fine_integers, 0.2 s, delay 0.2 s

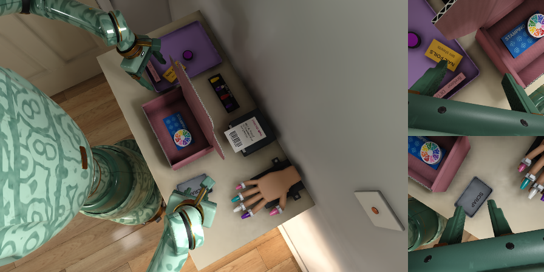R 406 -153 164, 16 29 -94, 86 -51 -1, 37. L 357 246 121, 31 -23 -92, -57 -82 1, 88. Base. Camera 430 -154 897, 4 21 -98, 98 -22 0
40635,-15322,16403,-25480,-14591,-4321,3706,35741,24587,12139,28268,-8779,5678,8775,0,0,0

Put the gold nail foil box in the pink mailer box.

40639,-15334,16395,-25489,-14595,-4311,3706,38881,30403,8201,26128,-12708,5406,9075,3,22,-1
